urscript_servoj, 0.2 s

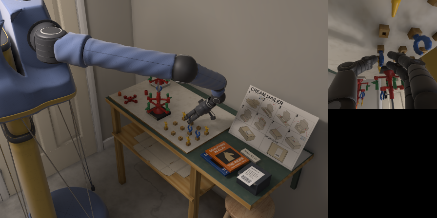R joints 85 44 -121 76 -46 40 -65, 773 -301 63, -23 56 -80, -96 -26 10, 24, tips 0 -24 176, 15 22 178, -15 22 178. Torso joints 883. Base. Camera -224 -1682 1300, 42 71 -57, 86 -51 -1
servoj([1.4780, 0.7687, -2.1067, 1.3302, -0.8032, 0.6950, -1.1315])
rq_move(215)
set_thumb([0.000, -0.024, 0.176])
set_index([0.015, 0.022, 0.178])
set_middle([-0.015, 0.022, 0.178])
set_torso([0.883])
set_base([0.000, 0.000, 0.0000])

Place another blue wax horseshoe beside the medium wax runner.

servoj([1.4786, 0.7712, -2.1069, 1.3330, -0.8035, 0.6940, -1.1318])
set_base([0.000, 0.000, -0.0004])
